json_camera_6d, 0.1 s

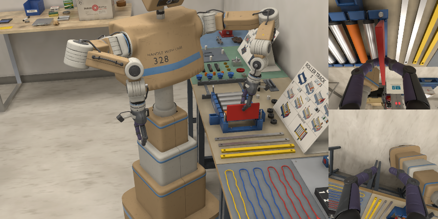R -91 121 1414, 6 86 50, -39 -45 81, 27, tips 0 -22 146, 0 21 147. L 382 -10 1695, -19 84 51, 6 53 -85, 3, tips 0 9 145, 0 -11 146. Base. Camera 995, -5 -86 -50
{"right": {"position": [-0.091, 0.121, 1.414], "rotation": [-0.920, 0.240, -0.310, -0.388, -0.445, 0.807], "gripper": 0.027, "thumb": [0.000, -0.022, 0.146], "index": [0.000, 0.021, 0.147]}, "left": {"position": [0.382, -0.010, 1.695], "rotation": [0.981, 0.127, 0.149, 0.060, 0.529, -0.847], "gripper": 0.003, "thumb": [0.000, 0.009, 0.145], "index": [0.000, -0.011, 0.146]}, "base": [0.000, 0.000, 0.000]}

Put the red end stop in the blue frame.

{"right": {"position": [-0.091, 0.121, 1.414], "rotation": [-0.920, 0.239, -0.310, -0.388, -0.445, 0.807], "gripper": 0.027, "thumb": [0.000, -0.022, 0.146], "index": [0.000, 0.022, 0.147]}, "left": {"position": [0.382, -0.003, 1.698], "rotation": [0.981, 0.124, 0.150, 0.061, 0.536, -0.842], "gripper": 0.000, "thumb": [0.000, -0.014, 0.132], "index": [0.000, 0.024, 0.123]}, "base": [0.000, 0.000, 0.000]}
